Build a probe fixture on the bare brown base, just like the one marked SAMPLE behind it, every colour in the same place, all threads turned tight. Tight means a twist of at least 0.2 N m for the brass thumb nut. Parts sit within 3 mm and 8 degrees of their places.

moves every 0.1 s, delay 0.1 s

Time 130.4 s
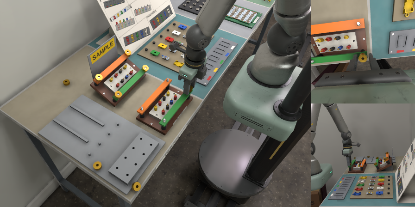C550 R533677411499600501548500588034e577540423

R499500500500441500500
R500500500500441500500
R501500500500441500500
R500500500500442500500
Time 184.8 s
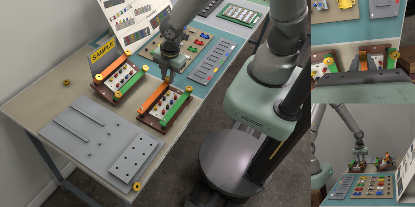C550 R514678424500600500568500427024e566546413

R500500501500534500500
R500500501500512500500
hold
hold
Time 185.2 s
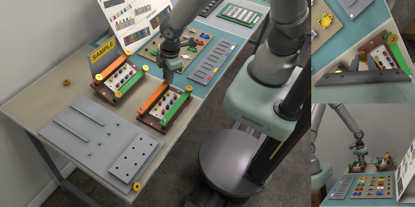C550 R514678424500600500542500409024e566546411

R500500501500476500510
R500500501501452500500
R501500501501443500500
R501500500500443500500
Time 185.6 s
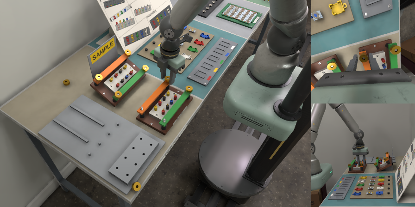C550 R514678424500600500578501437034e566546414

R500500500500444499500
R500500500500444499500
R500500499500444500500
R500500500500444500500
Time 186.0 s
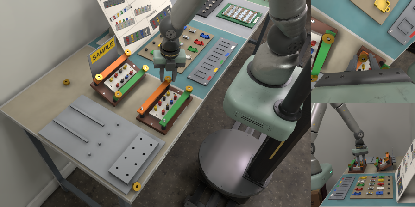C550 R514678424500600500596500528034e566545422

R500500500500444500500
R500500500500444500500
R500500500500444499500
R500500500500444499500
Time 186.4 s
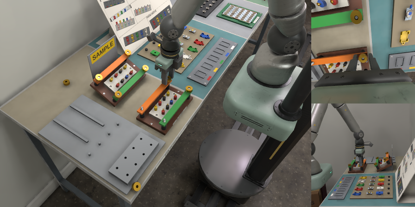C550 R514678424500600500551500586034e566545427

R500500500500444500500
R500500500500444500500
R500500500500444500500
R500500500500444500500
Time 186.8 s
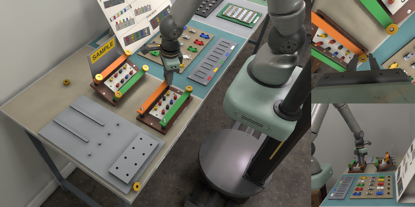C550 R514678424500600500458500591034e565545435

R500500500500445500500
R500500500500444500500
R500500500500444500500
R500500500500444500500
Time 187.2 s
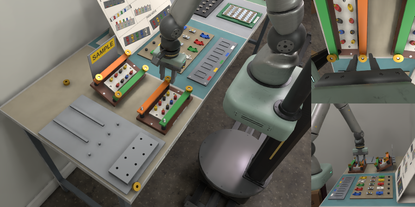C550 R514678424500600500404500529034e565546442

R500500500500444500500
R500500500500448500500
R500500500500468500500
R500500500500489500500
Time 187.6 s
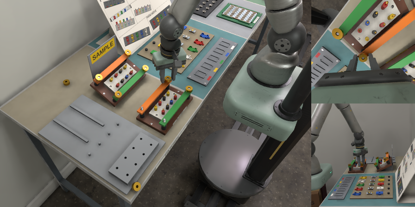C550 R514678424500600500408500460034e564548449

R500500500
hold
R500500500500504500466
R500500500500524500500
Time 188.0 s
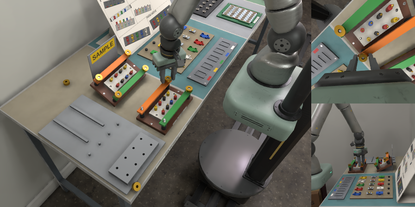C550 R514678424500600500408500461024e564548449

R500500500500546500500
R500500500500556500500
R500500500500557500500
R499500500500557500500
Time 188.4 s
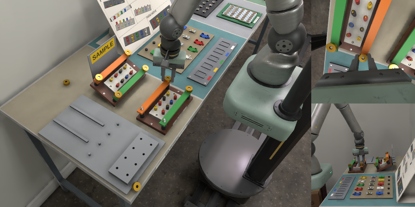C550 R514678424500600500407500536024e565546441

R499500500500557500500
R499500500500558500500
R499500500500557500500
R499500500501557500500
